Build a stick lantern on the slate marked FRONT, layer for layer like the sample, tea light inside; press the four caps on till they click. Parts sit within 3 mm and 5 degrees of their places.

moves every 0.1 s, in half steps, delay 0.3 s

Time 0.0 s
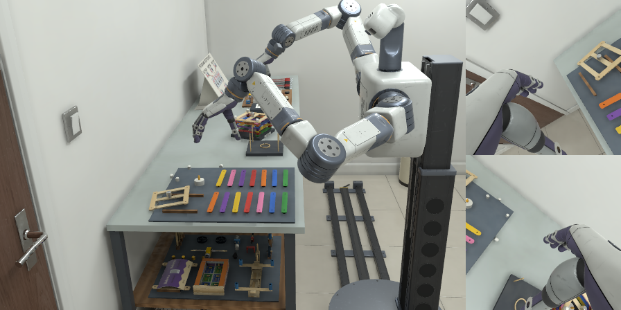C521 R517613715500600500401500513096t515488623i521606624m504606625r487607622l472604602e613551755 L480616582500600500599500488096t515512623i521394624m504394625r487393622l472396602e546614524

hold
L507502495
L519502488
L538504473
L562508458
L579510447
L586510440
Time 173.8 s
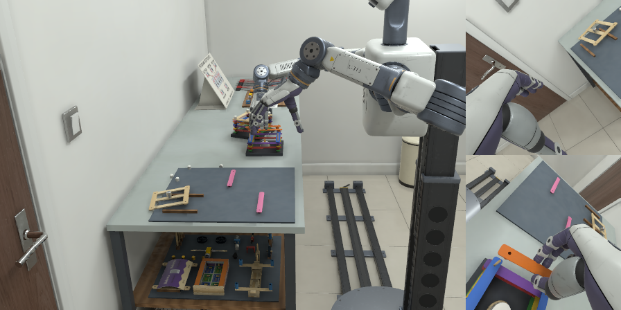C521 R523657728500600500487500401015t515532624i524561626m506562625r490541563l479539557e602597760 L521600545500600500598500480096t515512623i521394624m504394625r487393622l472396602e604574485

R504520509500512500500e511494504
R504522509e512502502
R501516504
R500512500
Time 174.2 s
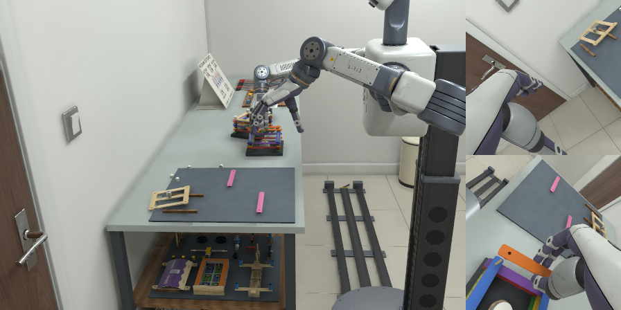C521 R524659729500600500485500401015t515532624i524561626m506562625r490541563l479539557e602597760 L521600545500600500598500480096t515512623i521394624m504394625r487393622l472396602e604574485

R498508498
Rm500497499r500500499
R500502500
hold
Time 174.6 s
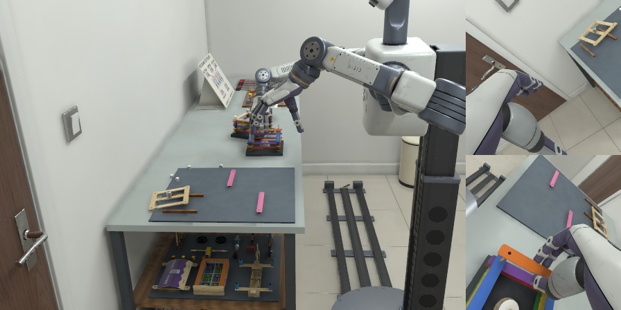C521 R524662730500600500482500402015t515532624i524561626m506562625r490541563l479539557e603598761 L521600545500600500598500480096t515512623i521394624m504394625r487393622l472396602e604573485

hold
hold
hold
R500502500500502500500
R500506500
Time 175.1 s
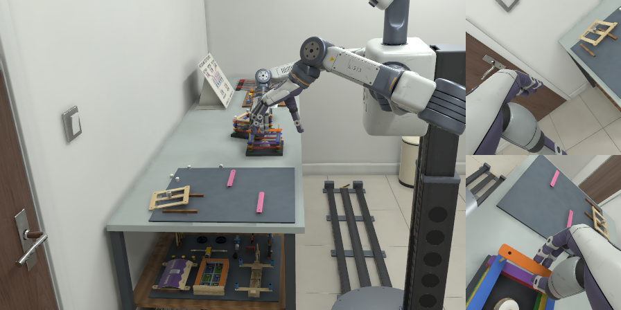C521 R524662730500600500482500402015t515532625i524561626m506562625r490541562l479539557e603598761 L521600545500600500598500480096t515512623i521394624m504394625r487393622l472396602e604573485

R500508500
R500508500
R500508500
R500512500
R500518500
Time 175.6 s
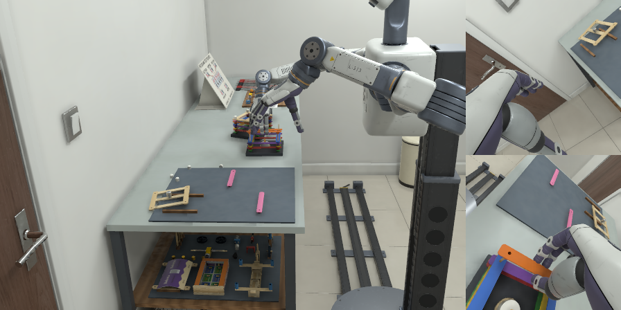C521 R524663730500600500481500402015t515532625i524561626m506562625r490541562l479539557e603598761 L521600545500600500598500480096t515512623i521394624m504394625r487393622l472396602e604573485

R500526500
R500530500
R500526500
R500518500t500504499i500498499m500498499
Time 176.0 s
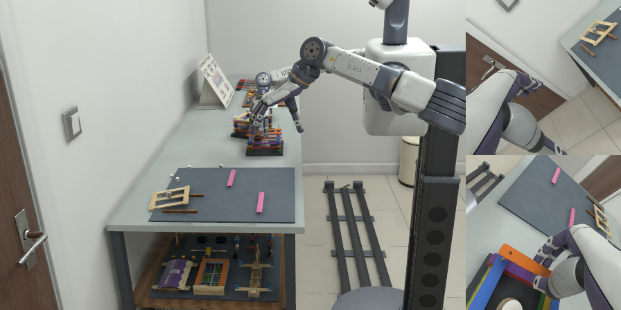C521 R524666730500600500481500402015t515531625i524561626m506562625r490541562l479539557e603599760 L521600545500600500598500480096t515512623i521394624m504394625r487393622l472396602e604573485

Rt500501500i500499500m500499500
Rt500499500i500501500m500501500
R500500500t500497500i500503500m500504500
Rt500496500i500505500m500505500
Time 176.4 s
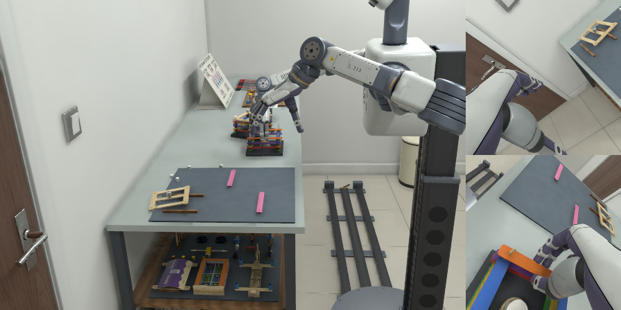C521 R524671730500600500481500402015t515531625i524561625m506562625r490541562l479539557e602601760 L521600545500600500598500480096t515512623i521394624m504394625r487393622l472396602e604573485

hold
Ri500503500m500501500r500500502l500500501
Rl500500502
Rr500500502
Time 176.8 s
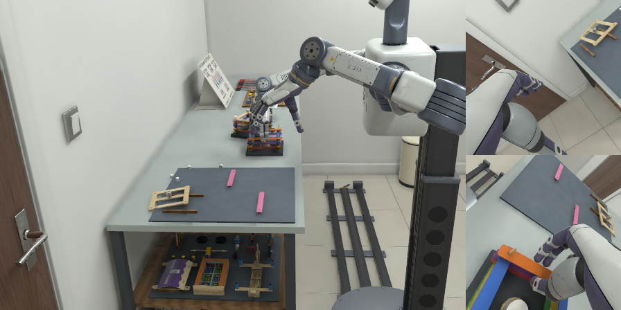C521 R524671730500600500481500402022t515528625i524564626m506566625r490541562l479539557e602601760 L521600545500600500598500480096t515512623i521394624m504394625r487393622l472396602e604573485

Rt501500500r500500502
Rl501500501
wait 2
R500484500
R500466500
R497436495
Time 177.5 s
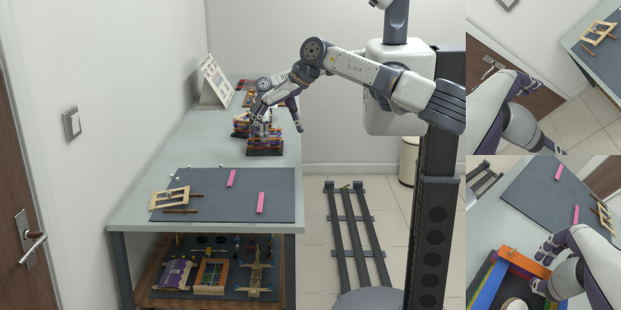C521 R524671730500600500481500402025t515527625i524566626m506566625r490541566l479539559e602601760 L521600545500600500598500480096t515512623i521394624m504394625r487393622l472396602e604573485

R492418488500502502500
R485434474500514500500e503474505
R478466461500528500500
R470492449498538500500
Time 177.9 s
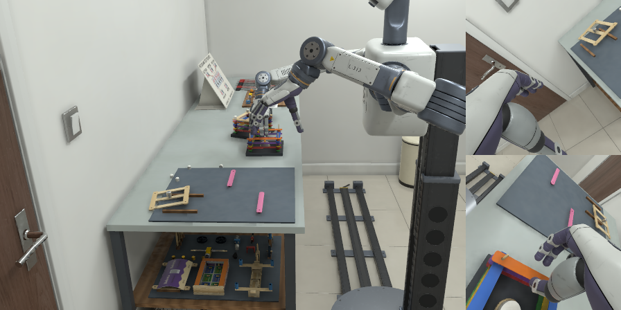C521 R523662729500600500481500402025t515527625i524566626m506566625r490541566l479539559e603599760 L521600545500600500598500480096t515512623i521394624m504394625r487393622l472396602e604573485

R466502446498540500500
R467506444500540500500
R471508445500538500500
R471510445500538500500
